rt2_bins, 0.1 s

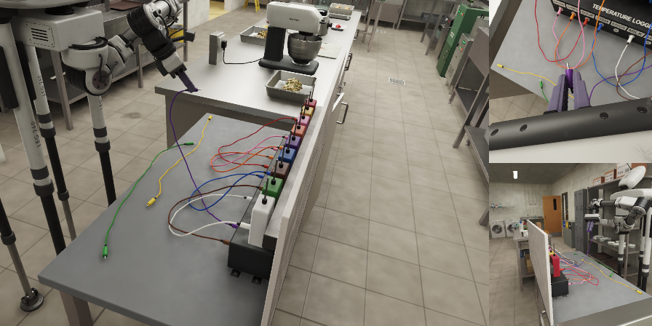R 566 39 314, 43 36 -83, 61 -79 -2, 10. Base. Camera 1002 -885 717, -22 81 -55, 95 31 9

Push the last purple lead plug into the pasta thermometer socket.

0 142 121 121 128 129 115 255 128 128 128
